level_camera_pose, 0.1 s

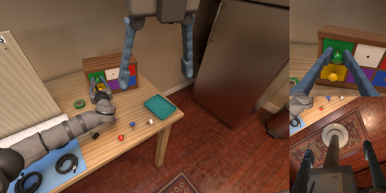R 24 175 238, 0 100 0, 96 0 27, 124. L -256 472 611, -36 3 93, 93 0 36, 24. Camera 1430, 0 70 71, 100 0 0
R506544310500600500596500527124 L436618403464503593593500536024

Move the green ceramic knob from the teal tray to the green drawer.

L436618403464503593593500536015
